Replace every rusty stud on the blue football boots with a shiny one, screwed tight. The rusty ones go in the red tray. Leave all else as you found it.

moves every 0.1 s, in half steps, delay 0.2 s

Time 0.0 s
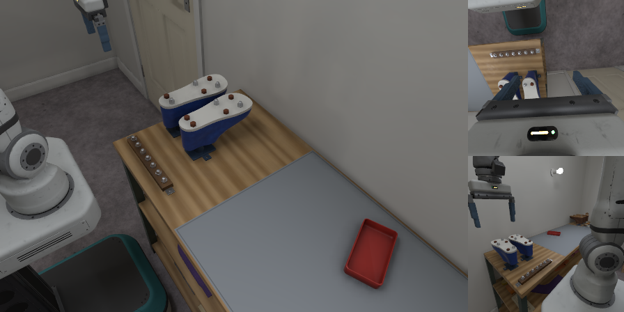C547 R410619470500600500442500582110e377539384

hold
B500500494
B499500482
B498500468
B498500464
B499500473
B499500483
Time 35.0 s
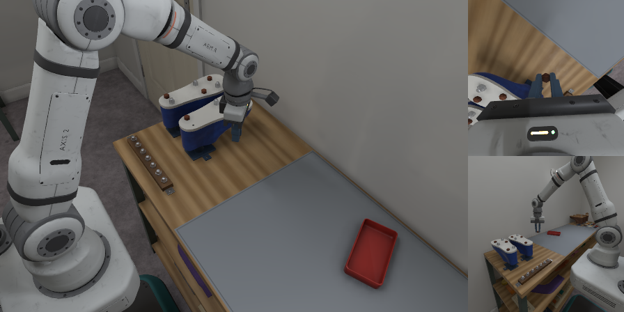C547 R508663417499600500475500403016e449551367

R590520444
R592522444500504500500
R592520444498506500500
R591520442498506498500
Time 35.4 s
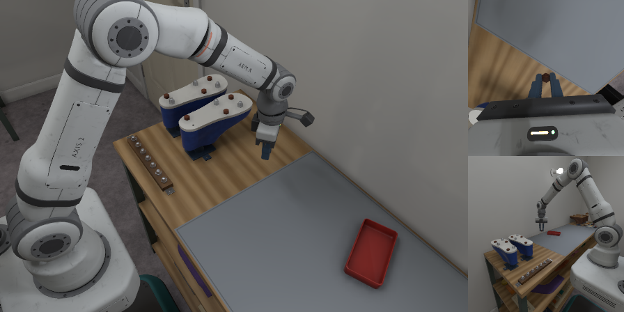C547 R529668405499600500471500404016e461557365

R591520442500506498500
R592520444500506498500
R592520444500504500500
R590520444500504500500
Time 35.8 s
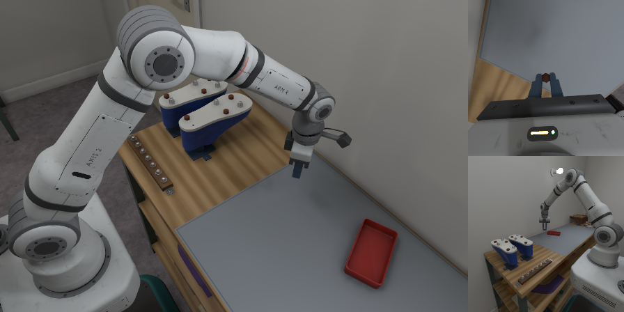C547 R546672394500600500468500405016e474565362

R590522444500506498500
R592522444500506498500
R592520444498506500500
R593520443498506500500
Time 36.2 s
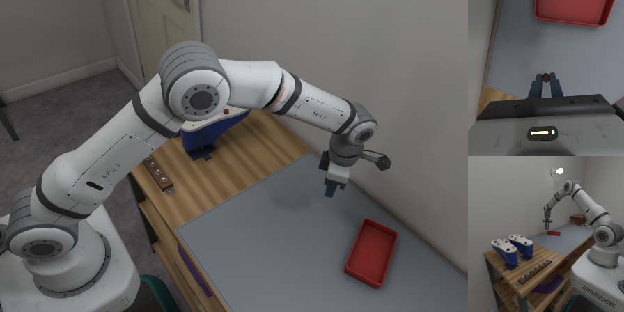C547 R569677380499600500463500407016e488577358

R590520444500504498500
R588520448501504494500
R580522452502504490500
R560528465500504488500
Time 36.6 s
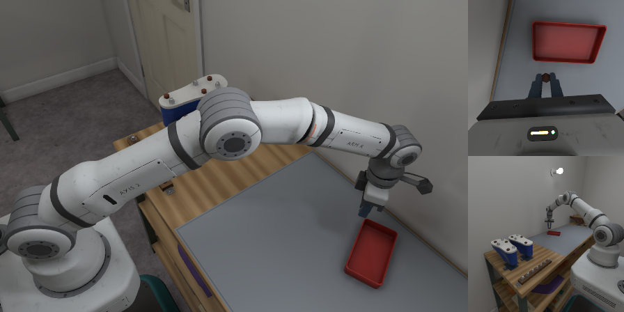C547 R589682368499600500460500408016e501595353

R536530481501502486500
R518518493
hold
hold
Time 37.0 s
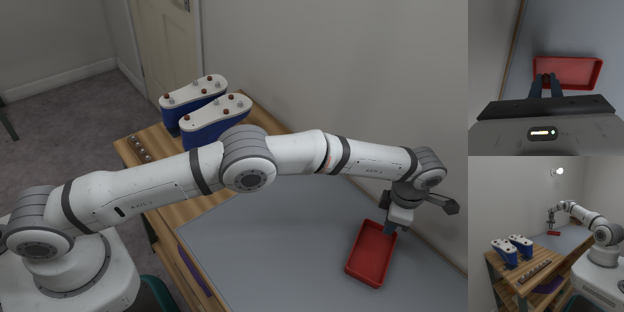C547 R602688360507600501458504410016e507608349

hold
hold
hold
R502518498500500498500
R505538497
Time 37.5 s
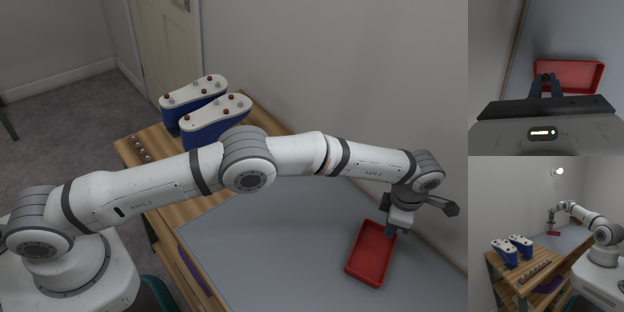C547 R602689360508600501458504410016e507608349

R503548496
R502544498
R500534500
R500524500
